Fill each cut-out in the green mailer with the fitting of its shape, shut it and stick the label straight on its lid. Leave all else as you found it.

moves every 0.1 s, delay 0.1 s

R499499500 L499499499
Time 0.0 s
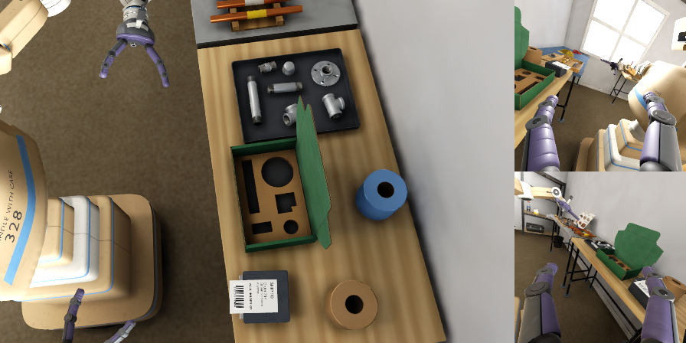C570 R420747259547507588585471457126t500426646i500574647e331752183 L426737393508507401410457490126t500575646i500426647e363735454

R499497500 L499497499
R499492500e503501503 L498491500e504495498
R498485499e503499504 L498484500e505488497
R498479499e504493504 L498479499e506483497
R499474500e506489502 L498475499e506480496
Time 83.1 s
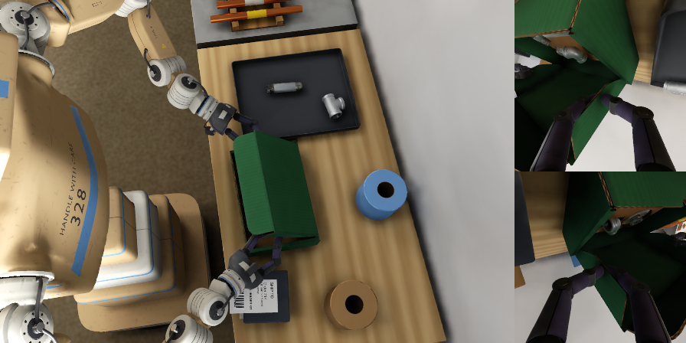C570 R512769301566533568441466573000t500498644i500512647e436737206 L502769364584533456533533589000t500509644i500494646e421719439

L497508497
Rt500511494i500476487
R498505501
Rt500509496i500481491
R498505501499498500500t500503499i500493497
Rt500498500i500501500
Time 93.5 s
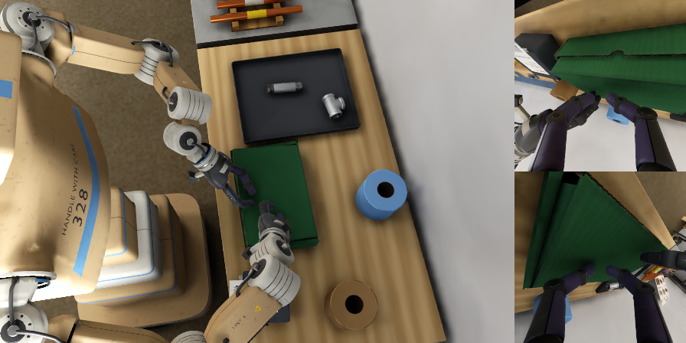C570 R512769318507580560438456565015t500484646i500516646e472712235 L497765327560573468508535593016t500517647i500484647e438732400

R499486493 L497514500
R502475488t500498500 L496511500
R502472486t500501499 L496510500500500500500t500501500
R501477489t500502499 L497510500
R500487494 L496511499
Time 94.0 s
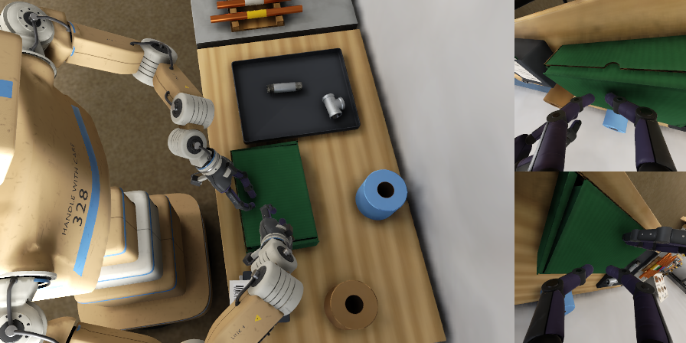C570 R513759312508580560438457565017t500482646i500516646e472707230 L497771328560573468507535594013t500514645i500484647e436733402

L495513498t500504501
R500498500t500501500 L495512497
Lt500508504
Lt500510505
Lt500511506
Lt500513506
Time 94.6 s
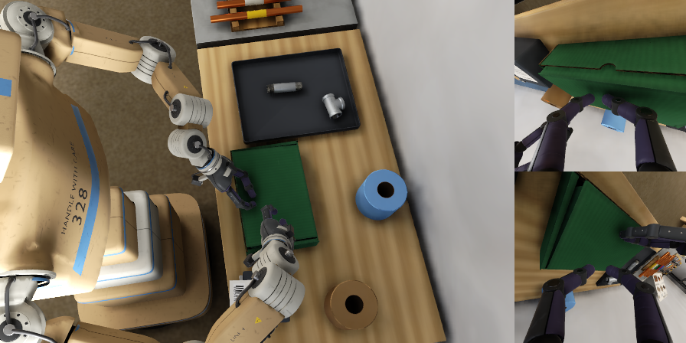C570 R513758312507580560438457565016t500484646i500516646e473707231 L497771328561573469507535594010t500511643i500484647e435734403

R499499499 Lt500514507
R500499498 Lt500515507
Lt500516507
Lt500517506
Lt500517506
Lt500518506
Lt500519506
R499492499500497497500 L495504497499502502500t500520506
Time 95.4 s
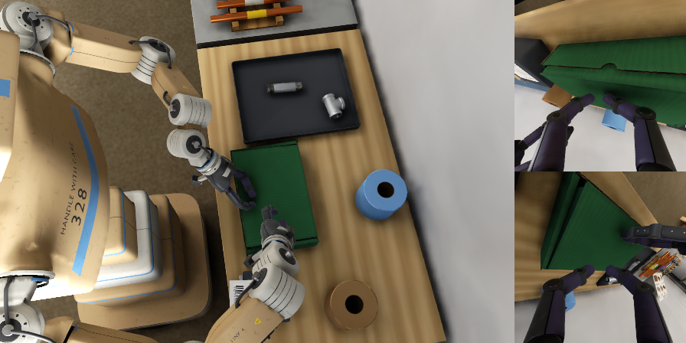C570 R513758312507580560438457565016t500484646i500516646e473706231 L497771328561573469507535594012t500512645i500484647e435734403

R498484498499493492500 L495492499497504501500t500521506
R496482493499490489500 L495484512494506499500
R494485489499489487500e497492482 L494478530491507497500
R492492485498487484500 L493482543490508496500t500497499
R490499480498486483500 L493491549491508496500t500487497
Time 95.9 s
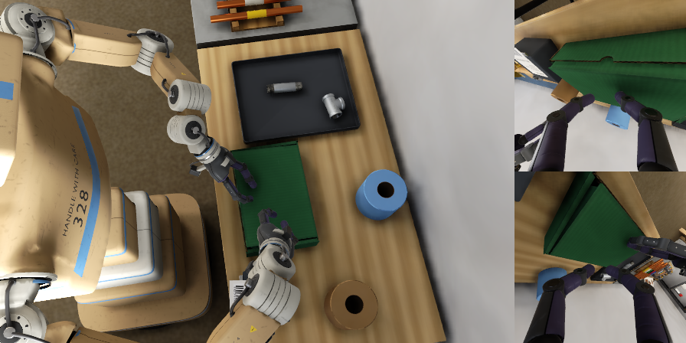C570 R512752308513579560422471555016t500484646i500516646e471703222 L495764335559568456516543589032t500532650i500484647e429733418

R489508474499486483500 L493497550491508497500t500486496
R489515470499486483500 L493499549492508497500t500490497
R490522473499485483500 L493501550492507496500
R492526480499485483500 L494502549491507496500
R493529486498486484500 L495513542491508496500
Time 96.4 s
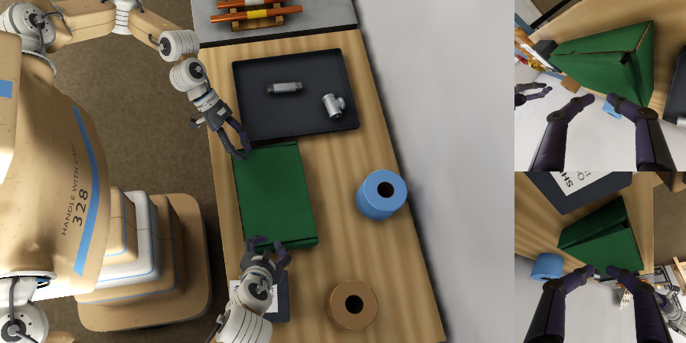C570 R507759294521575562405500531016t500484646i500516646e460709206 L492764362556556439530555578016t500517646i500484647e408728441

R495527492498488485500 L496528528490509496500
R496526496499489487500 L498533515491507496500
R498522500500491490500 L499527503494504497500
R498513501500495493500 L498516497497502499500
R498504500
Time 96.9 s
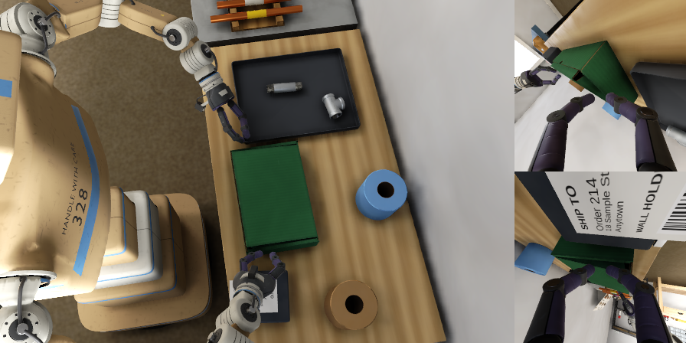C570 R506773292525571565403523512016t500484646i500516646e454715203 L491777372551543426542563565016t500517646i500484647e403731440

L499500499
R499499500
hold
R498500502 L499499497
R497500504 L500499493500501500500
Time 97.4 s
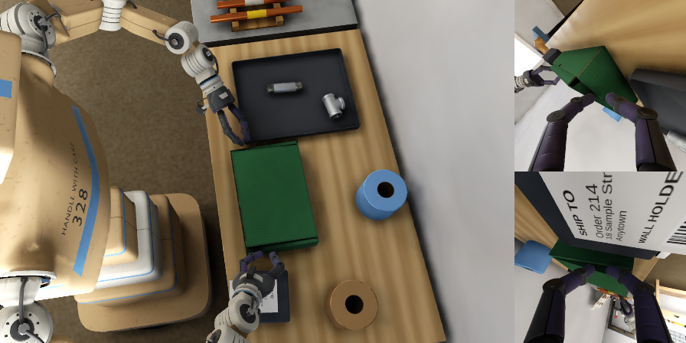C570 R506774292526571566404525511016t500484646i500516646e454716203 L491777371551543425542563565016t500517646i500484647e403731439

R497500505 L500500491
R498500504 L501500492
R498500504 L501501492
R497500504500501500500 L500501492
R497500503 L500500493
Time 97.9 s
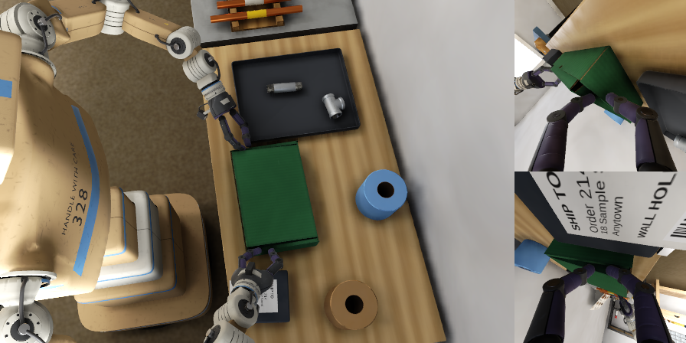C570 R505774295526571565404525512016t500484646i500516646e455717204 L492778367550543425543563565013t500517646i500486646e405733437

hold
R500497501i500501501 L499498496i500495502
R500494501 L500495497i500493503
R500489501500500499500 L501490498i500492503
R500484501501500498500i500502501 L501486498i500491503
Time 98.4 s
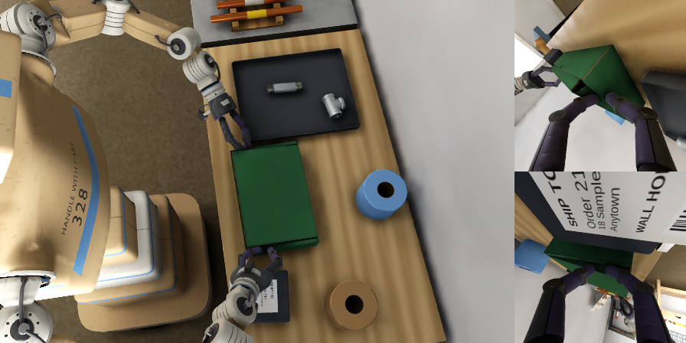C570 R505773295527571565404525512014t500484646i500515646e455716204 L492776367550543425543563565011t500517646i500489645e405732438

R502480501501500497500 L503481498501500499500i500490504
R504475501501500496500 L505476498i500489504
R506474502501500496500i500503502 L507474498500501498500i500488504
R508474502501500496500 L508474498i500487504
R509475502501500496500i500504502 L510475499500500499500
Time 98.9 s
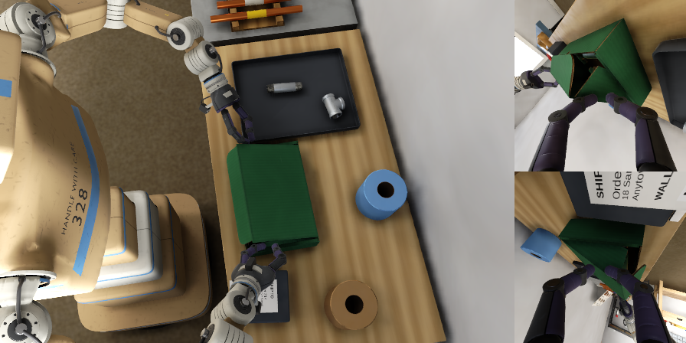C570 R508761295532569566406531513014t500484646i500515646e456712203 L495765367550543425544562565012t500517646i500488645e408728440

R511475503501500496500 L512476499500500499500i500486504
R513476504501500496500 L514476499500500498500i500486504
R514477504502500496500i500504501 L515477499i500485504
R515478504502500496500i500505501 L516478499500500499500
R516480504501500496500 L517480499500500499500i500484504
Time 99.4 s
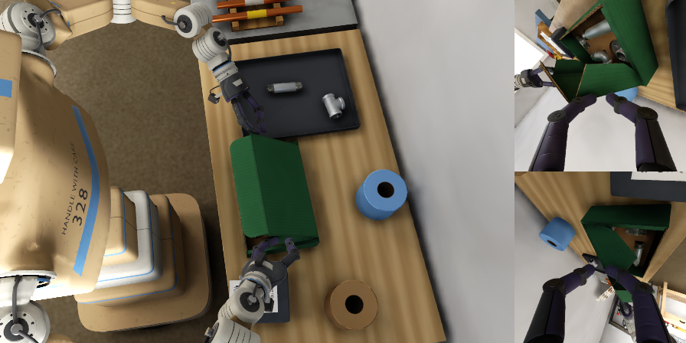C570 R516750296536565567408538513014t500484646i500514646e459708204 L503754369551542425545561565014t500517646i500486646e414724440

R517481505501500495500 L519481499500500498500
R519482505501499495500 L520482499i500484504
R520484505501500496500i500506502 L521483499i500484504
R520486505501500496500 L522485499500500499500
R521488506501500495500i500507502 L523487499500500498500i500483504
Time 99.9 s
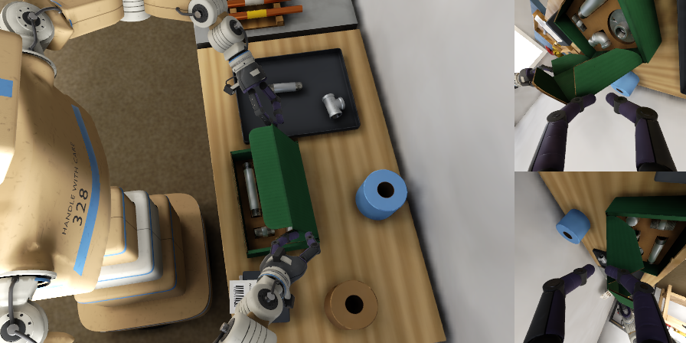C570 R527741298541562567411544513014t500484646i500514646e464705209 L514746371552541425547560565014t500517646i500486646e424719437

R522490506502500495500 L523489499
R523491506502500496500i500507503 L524490499500500498500
R523493506501500496500i500507503 L525492499i500482505
R523495506501501496500 L525495499
R523497506501501497500i500508503 L524496498501500499500
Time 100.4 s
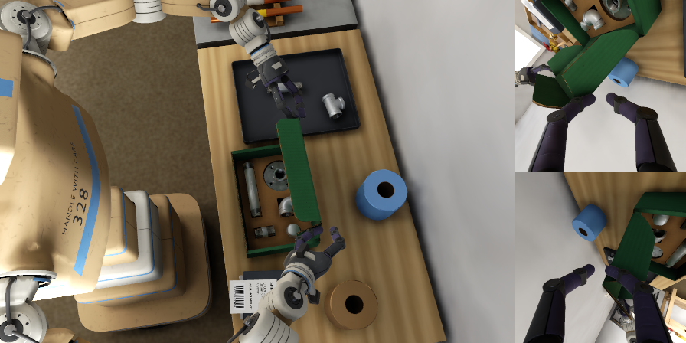C570 R540738300545558568415551514015t500484646i500515646e468703215 L528742373553540425548559565015t500517646i500485646e435712430

R516499505501500498500 L517497497
L507498495i500483504
hold
Ri500508502
hold
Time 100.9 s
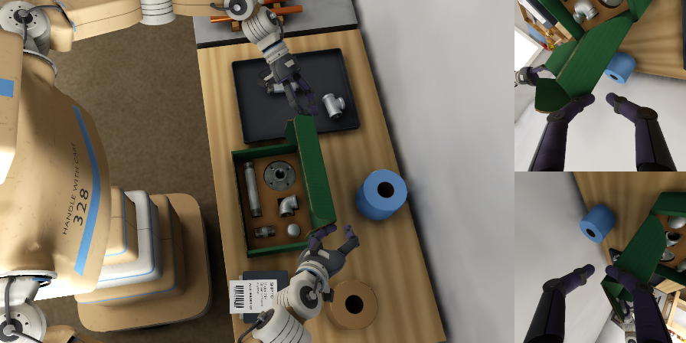C570 R544737300546557568416552514015t500484646i500515647e469703218 L532742374553540425548558566016t500517646i500484647e439709427

R494499498 L493498497
R487500491500500501500 L484498502i500483504
R483500484500500502500 L479498508i500484503
R484499478500500502500i500499500 L478499514i500497500
R487500475500500502500i500495499 L479500519499500501500i500511497
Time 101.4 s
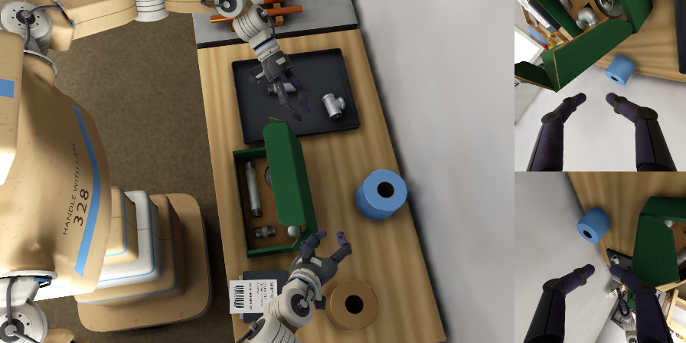C570 R539738294545558568415550514022t500484646i500522649e466703211 L525742377553540426548558566031t500517646i500469650e432713433

R489501473500500502500i500494498 L480501522i500514497
R493501480 L486501516i500511497
R496500492500500501500 L493500506
Li500503499
R499498500i500499500
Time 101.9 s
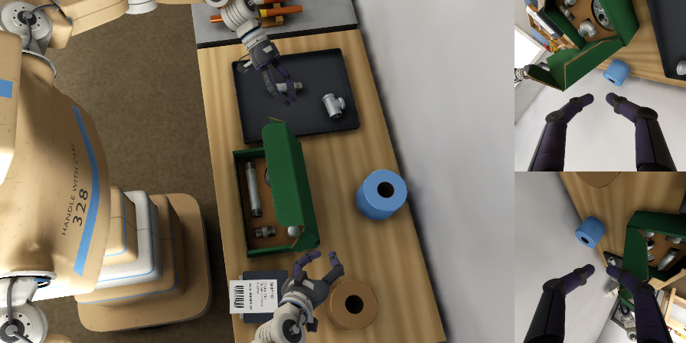C570 R536739286544559568414548514016t500484646i500517647e462703205 L519743384553540425548559565017t500517646i500483647e427713438

hold
hold
L498498500
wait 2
R492501499500501502500 L486502496502500499500t500502500i500498500
R485503497501503504500 L472507493505501496500t500514500i500486500
